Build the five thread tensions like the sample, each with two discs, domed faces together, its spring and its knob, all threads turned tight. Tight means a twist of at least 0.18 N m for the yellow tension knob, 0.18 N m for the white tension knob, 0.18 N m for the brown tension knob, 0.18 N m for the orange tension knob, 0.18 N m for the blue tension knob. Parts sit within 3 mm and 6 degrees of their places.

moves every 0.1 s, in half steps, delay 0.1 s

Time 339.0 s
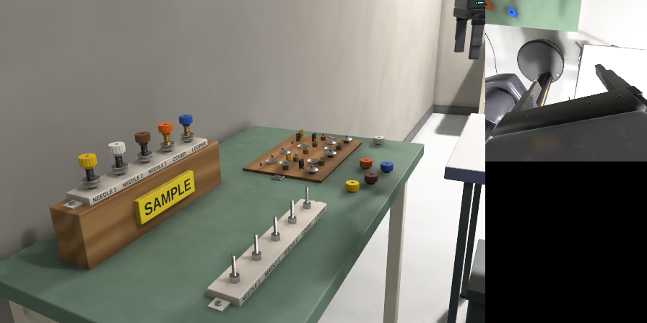C521 R628547525500600500516500599110e639459447

hold
B501499495
B505498483
B509496466
B513494450
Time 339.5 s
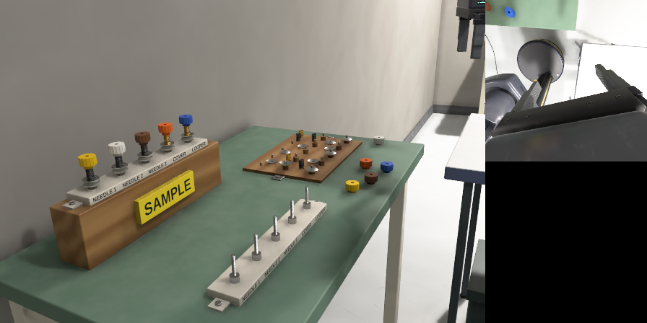C521 R631547527500600500519500598110e639459448

B515492440
B517491434
B517490432
B516491436
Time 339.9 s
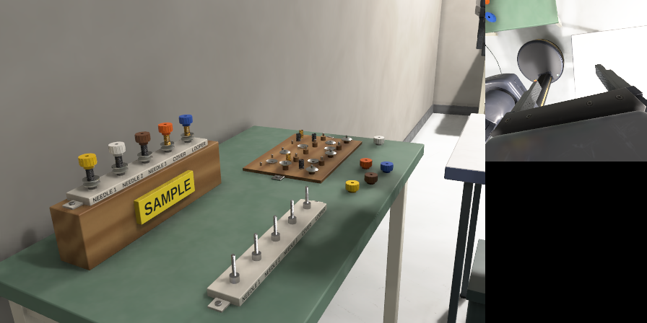C521 R644547535500600500537500593110e638459455

B514493444
B511495457
B507496472
hold
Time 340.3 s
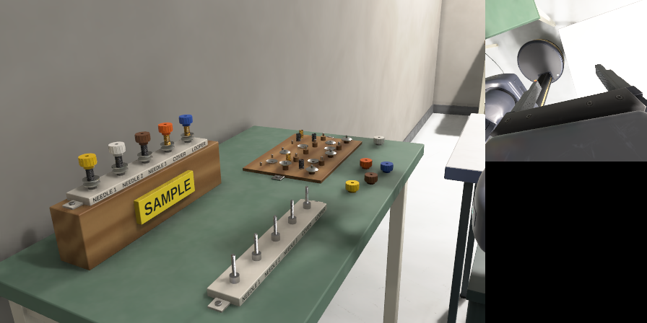C521 R657547539500600500551501586110e639459462

hold
hold
hold
hold
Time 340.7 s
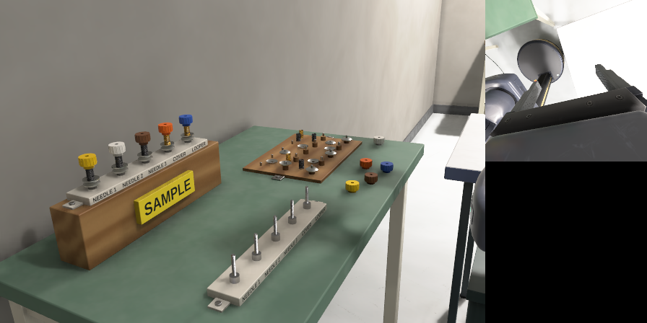C521 R658547539500600500551501586110e639459463

R479502499500498500500
R456506500500494500500
R428512497500492500500
R408516498500494500460
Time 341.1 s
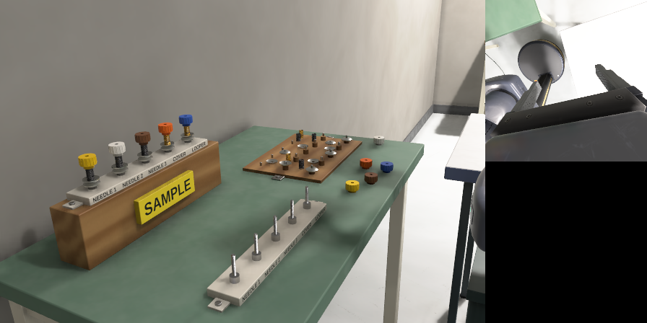C521 R651548539500600499549501587110e638459462

R395518497500494500460
R394518498500494500460
R394516498501494501460
R392518497501494501460
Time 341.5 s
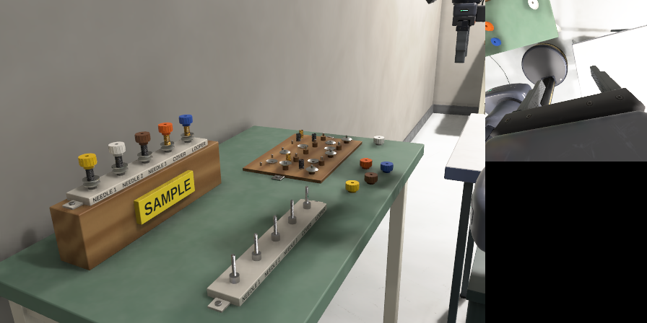C521 R629552539501600500545500589088e633459462

R392518497501494501460
R391518498499492501461
R391518498499492501500
R394518498500494503500
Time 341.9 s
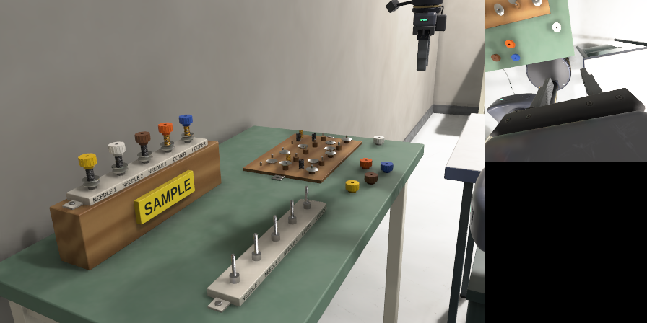C521 R606556538501600499540500592052e627460465

R394518498501494501500
R394518498500494500500
R391518498500494500500
R394518498500494503500
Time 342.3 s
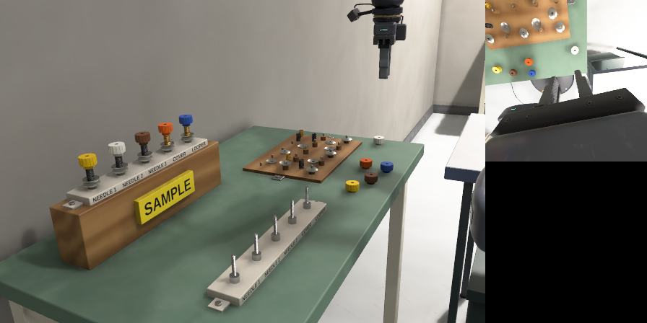C521 R583560538501600500536500593036e619463470

R394516498500492503500
R394516498
R391518498500494500500
R395518497500492500500
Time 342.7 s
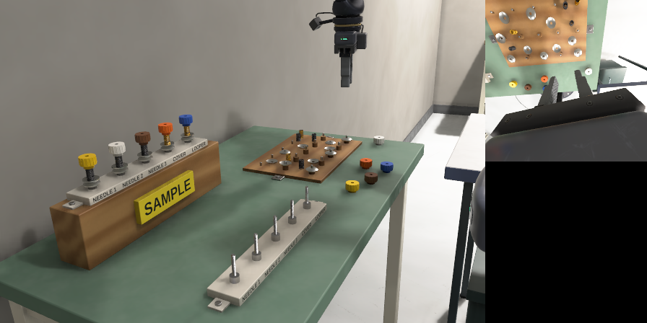C521 R559564537501600500532500595036e607468476

R404516497501492501500
R416514498500494503500
R438510499500496503500
R459506500
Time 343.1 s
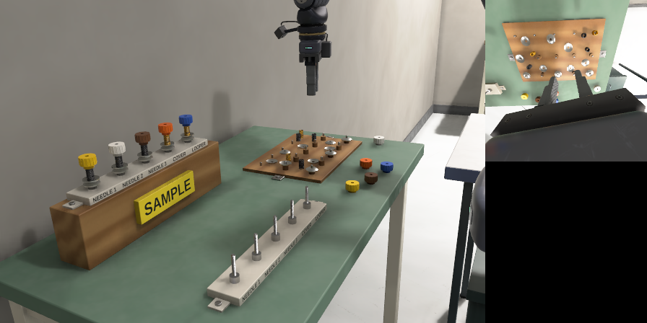C521 R539568537501600500527500596036e595475481

R482500499500498500500
hold
hold
R503498500
R503502500
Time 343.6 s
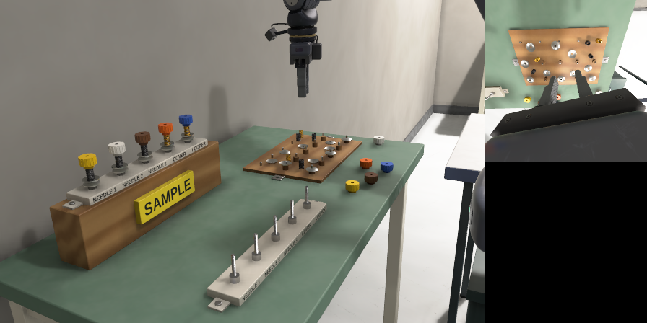C521 R535568537501600500526500597036e591478482

R511514505501502501500
R521528512501504501500
R534548522500504500500
R546566527500504500500
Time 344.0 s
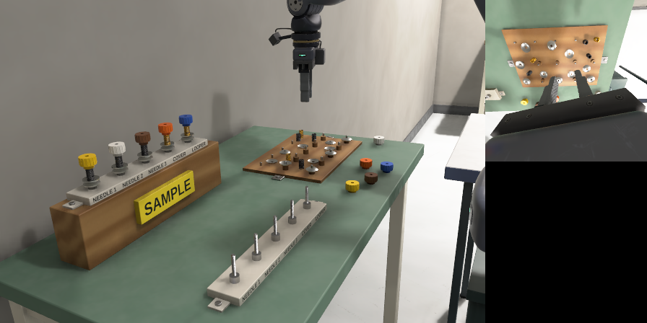C521 R538573539500600500528500596036e592478483

R553576531500504500500
R553576531500504500500
R547570529500504500500
R542560523500504500500
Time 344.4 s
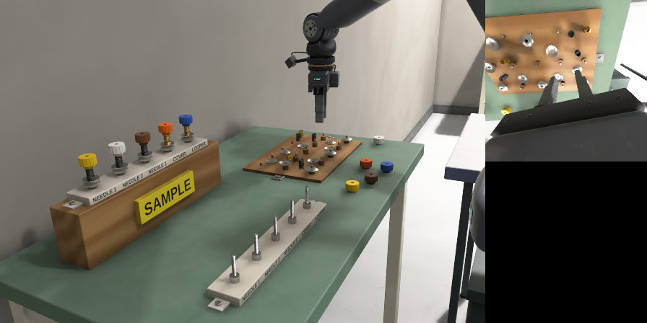C521 R549589545500600500530500595036e593482490

R531544516
R521528512501502501500
R511512505
R504502501
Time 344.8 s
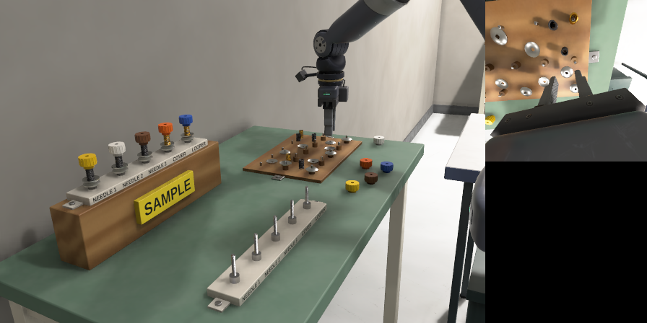C521 R555598549500600500532500595036e594486495

hold
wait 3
R501498499
R503496497
hold
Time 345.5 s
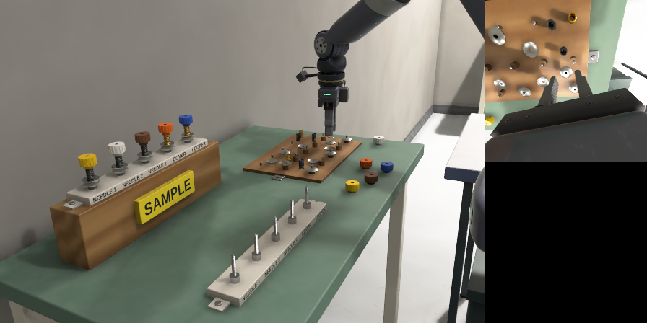C521 R555598549500600500532500595036e594486496

R501498499
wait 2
R501524499
R501544499
R501540499
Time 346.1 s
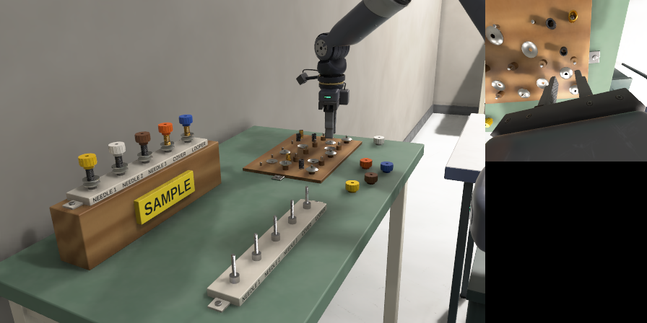C521 R555601549500600500532500595036e594487496

R500520500
hold
hold
R501504499500500500482
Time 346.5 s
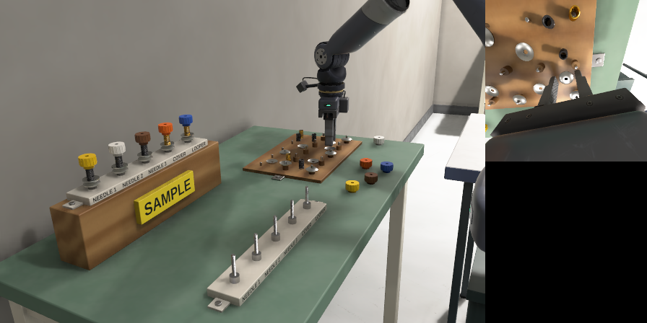C521 R555605549500600500532500595036e592490498

hold
hold
hold
hold
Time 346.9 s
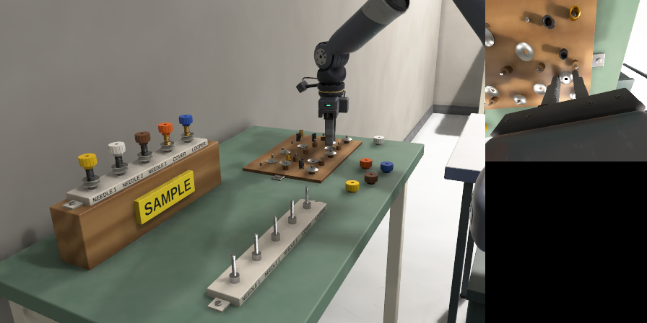C521 R555605549500600500532500595027e592490498

hold
R503496500
R500486494
R488474466
R474468434
R467474410
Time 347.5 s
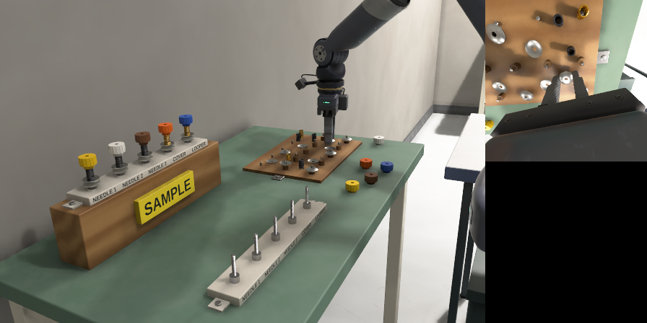C521 R553601544500600500532500595027e592487495

R462482398
R459488395
R459488395
R461488396
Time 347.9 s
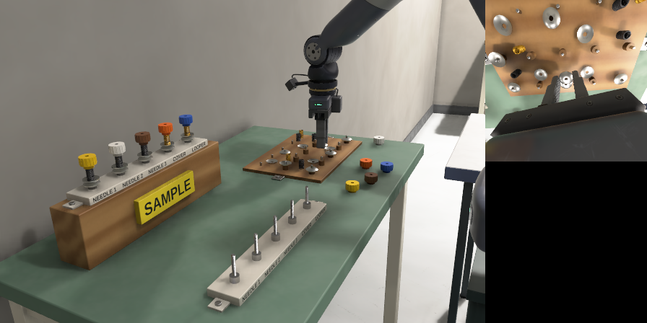C521 R544598523500600500532500595027e589480483

R461490393
R459490395
R461490396
R461488396
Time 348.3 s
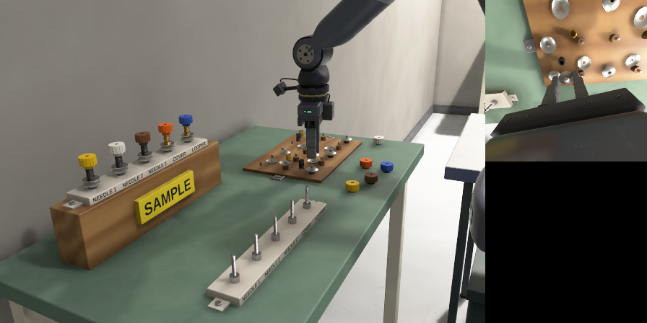C521 R536596500500600501532499595027e586476471

R459490395
R459488395
R461488396
R461490396
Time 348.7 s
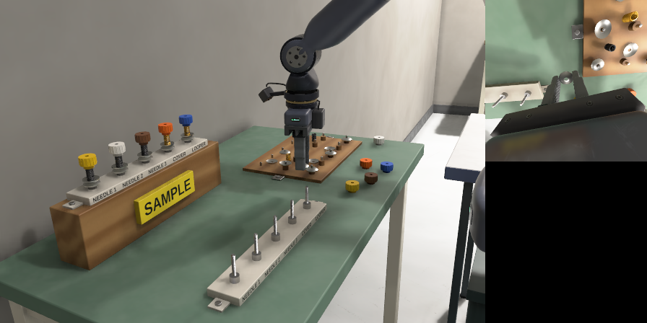C521 R527593477500600501532499595027e583474460

R461490396
R461490396
R461490396
R461488396
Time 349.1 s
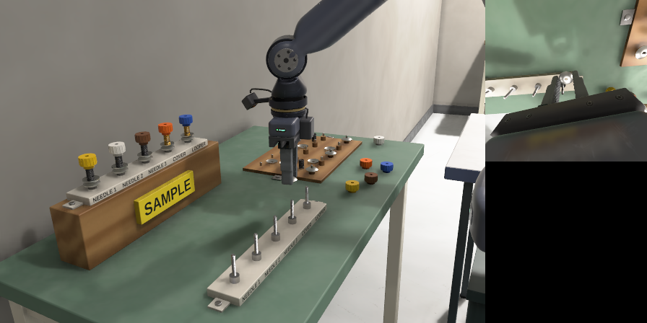C521 R518592455500600501532499595027e580474449

R461488396
R461490396
R461490396
R461488396
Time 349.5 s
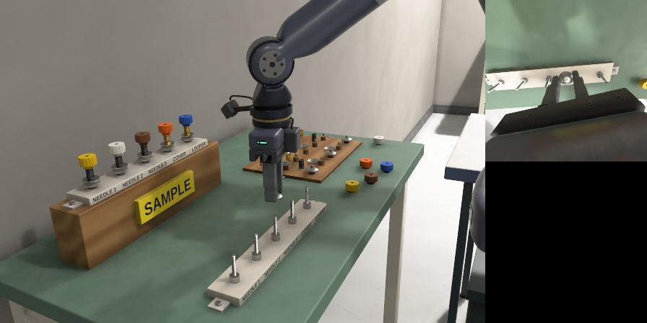C521 R509590432501600501532499595027e576477438

R459488398
R459490398
R461490399
R465494406
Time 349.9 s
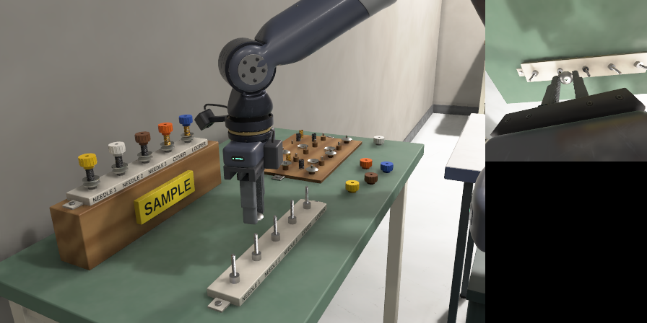C521 R500587409501600501532499595027e571483427

R470498416
R477504440
R486510465
R495508485
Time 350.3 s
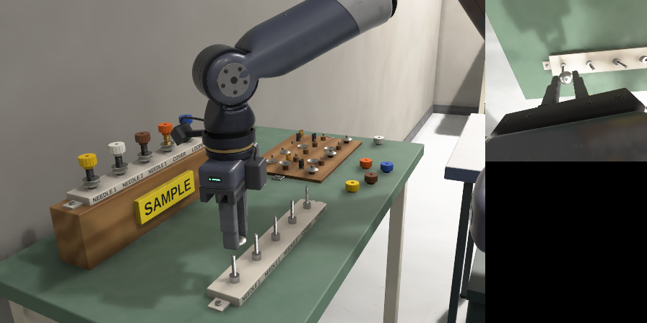C521 R494588393501600501532499595027e566491418

hold
hold
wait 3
R503498503
hold
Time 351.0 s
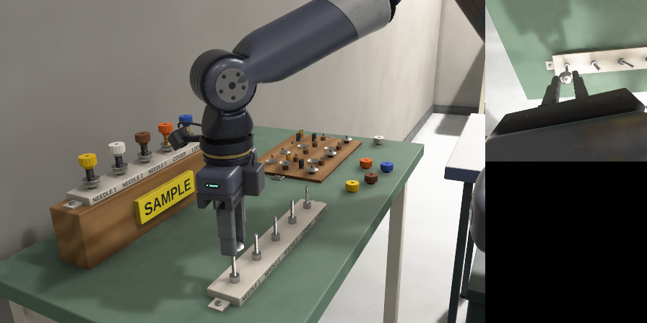C521 R493589392500600500532500595027e565492417

R502498504
hold
hold
R500510503
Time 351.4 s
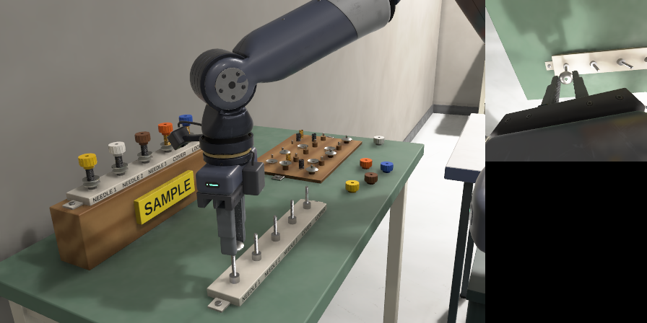C521 R493589392500600500532500595027e565492418

R499518504
R499518504
R501510501
R501510501
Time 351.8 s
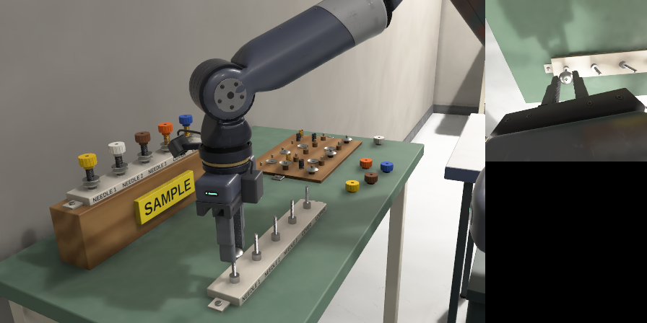C521 R493592393500600500532500595027e564493417

R503510500
hold
hold
R501498501
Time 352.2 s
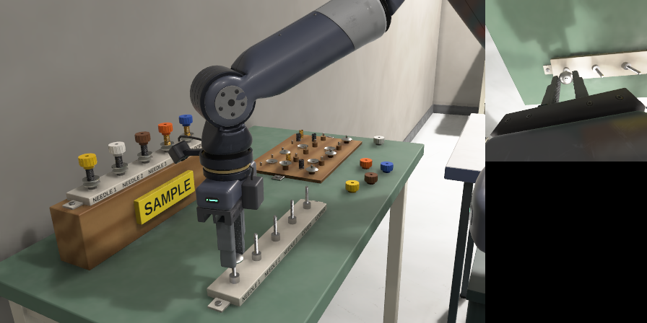C521 R493594393500600500532500595027e563494417

hold
R503502503
R503524503
R501546501
R501540501
R503518500
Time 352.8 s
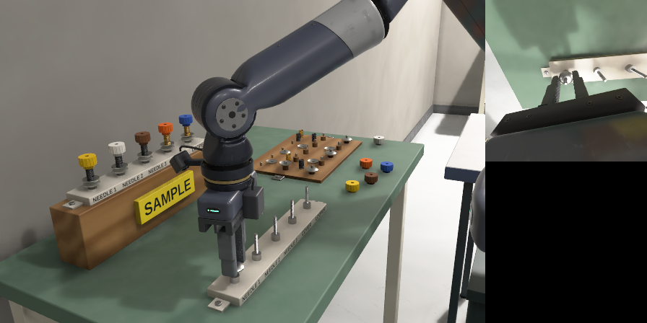C521 R493599393500600500532500595027e562497417

hold
R503502500
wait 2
R503502500500500500510
R503502500500500500508
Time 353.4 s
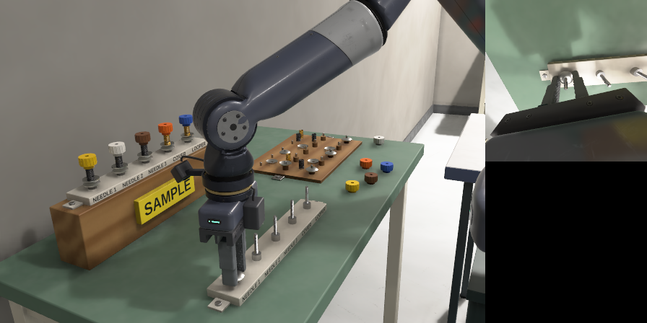C521 R493602393500600500532500595027e561498417

hold
R501498501
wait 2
R501480501
R501460501
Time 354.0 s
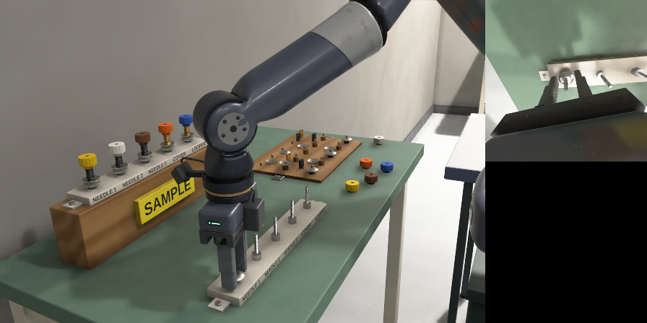C521 R493602393500600500532500595035e561498416

R504436507
R509424517
R518424539
R528436563
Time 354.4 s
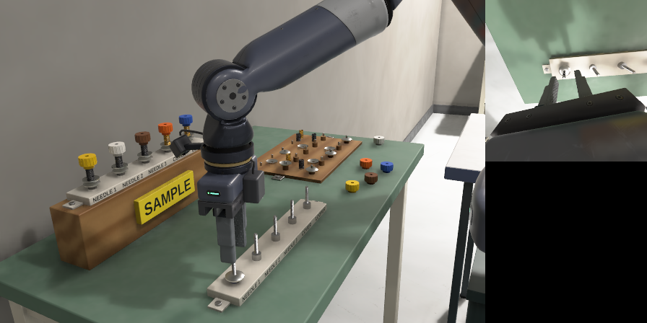C521 R494590395500600500532500595035e565492418

R537462583
R540488594
R540506597
R540512597
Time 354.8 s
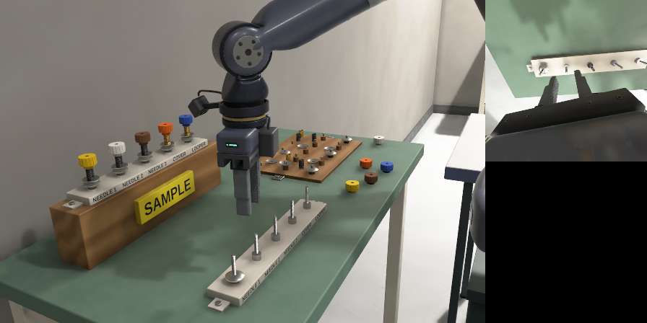C521 R500582411500600500532500595035e572481427

R543514597
R543514599
R542512598
R542512595
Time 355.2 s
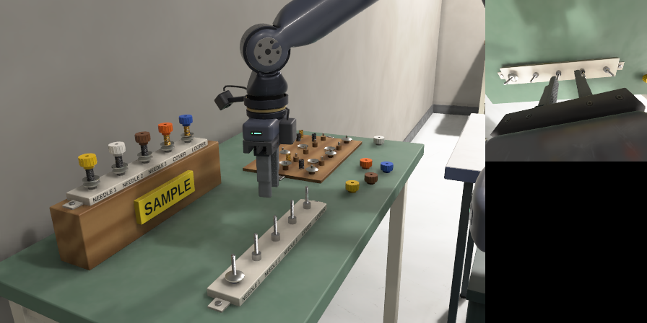C521 R509585432500600500532500595035e577476437

R543514597
R540514597
R540514597
R540514597
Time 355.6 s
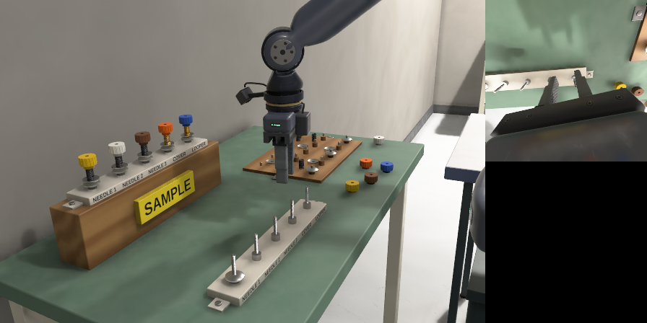C521 R517588453500600500532500595035e581473446

R542514598
R543512597
R543512597
R540514594
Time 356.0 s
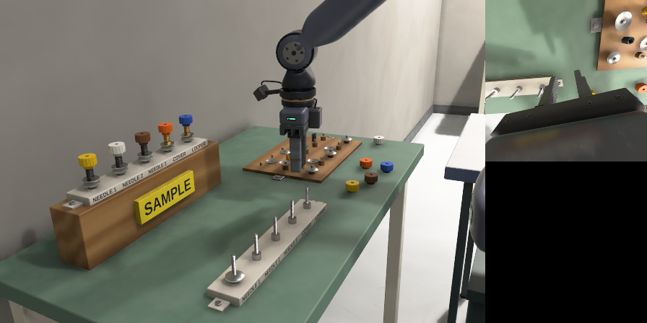C521 R526591473500600500532500595035e584473456

R537518585
R531520574
R522520552
R513518529
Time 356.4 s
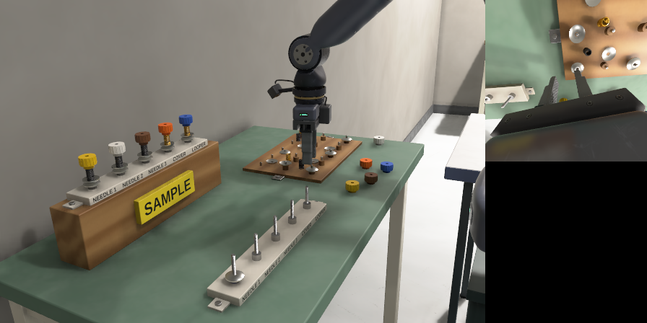C521 R533595492500600500532500595035e585474466

R507510513
hold
hold
hold
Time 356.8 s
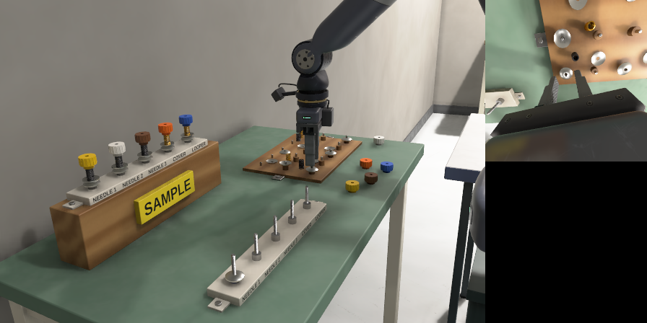C521 R535598496500600500532500595035e585476469

hold
hold
R501500499
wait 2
R501498499
hold
R501500499
R501514501
R503526503
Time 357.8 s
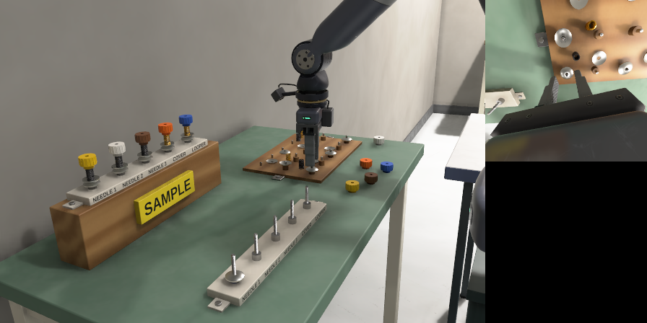C521 R535598496500600500532500595035e584476468

R503524503
R501514501
R500506500
hold
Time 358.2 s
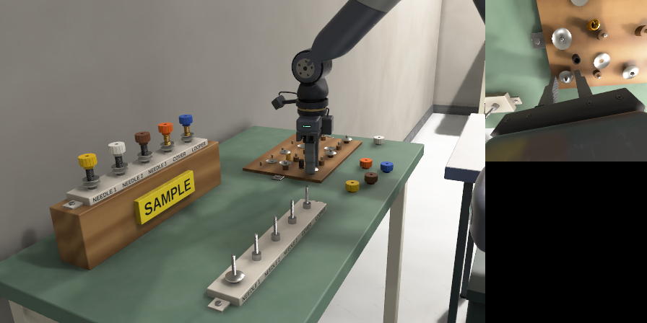C521 R535603496500600500532500595035e582478470

hold
R503498500500500500483
hold
hold
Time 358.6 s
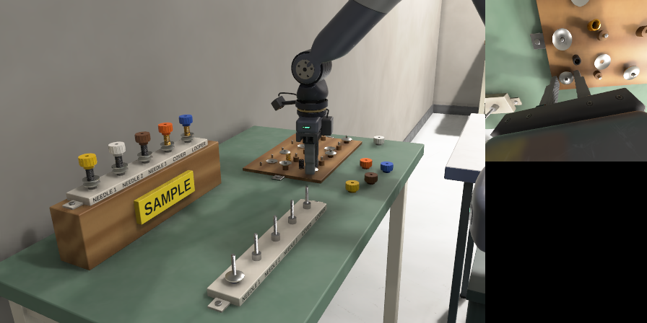C521 R535603496500600500532500595028e582478470

hold
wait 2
R501484499
R501468496
R492456476
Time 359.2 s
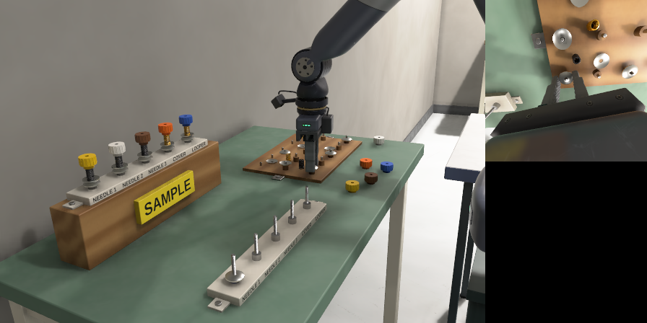C521 R535601496500600500532500595027e582478470

R483454451
R474464428
R470478413
R465490406
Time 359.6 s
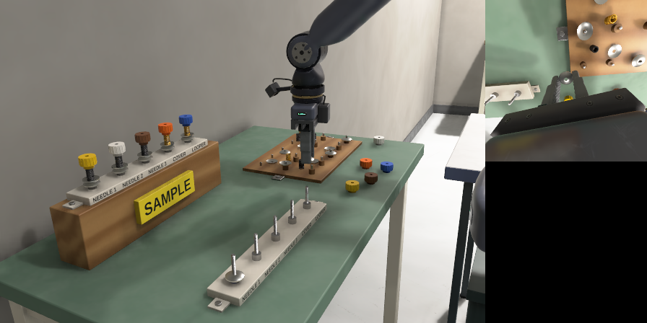C521 R531592484500600500532500595027e585473463

R464492405
R464494405
R465494403
R465494403
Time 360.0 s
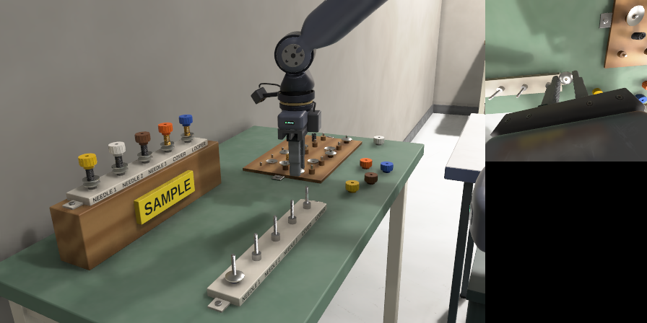C521 R523591463501600501532499595027e582473453

R464494405
R465494406
R465494406
R465494406
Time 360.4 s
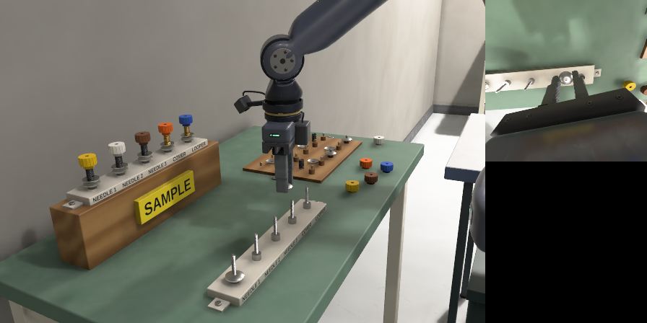C521 R515590442501600501532499595027e579475443

R465494403
R465494406
R467496407
R470498416
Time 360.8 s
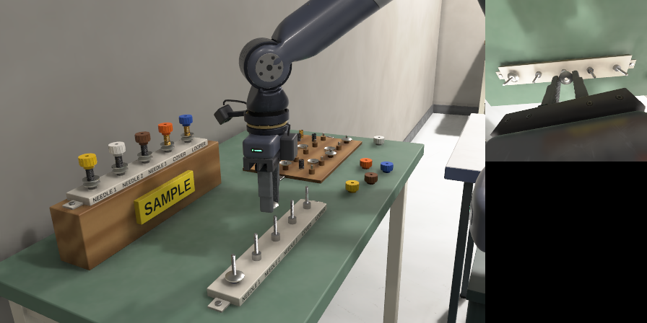C521 R507589422501600501532499595027e574479433

R473502427
R482508452
R491512472
R497508486
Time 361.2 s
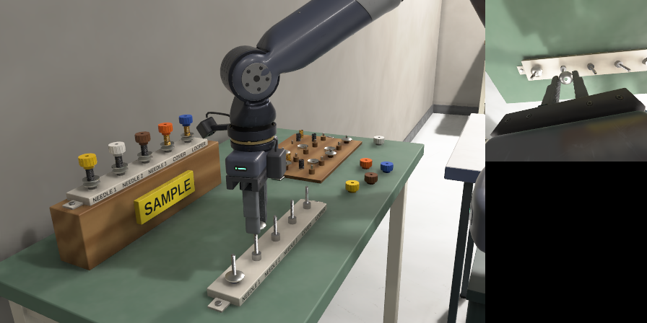C521 R502591408501600501532499595027e570484426

R501500496499500501500
hold
hold
hold
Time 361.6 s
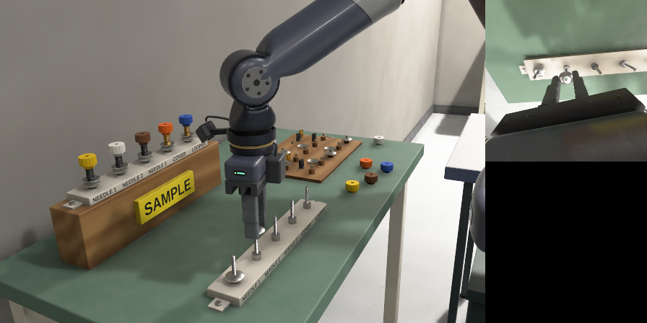C521 R501591407500600500532500595027e569485425

hold
R501498501
R502498504
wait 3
R501504499
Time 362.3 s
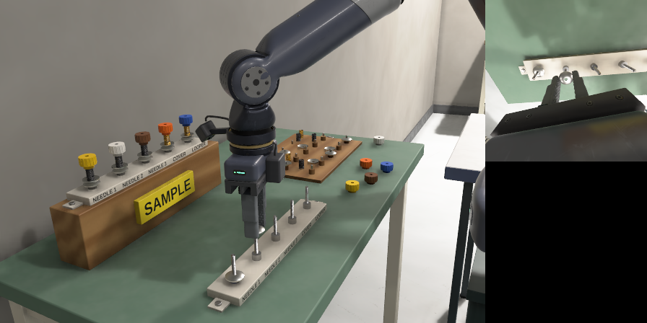C521 R501591407500600500532500595027e569485425

R501512499
R503514500
R501512501
R501506501
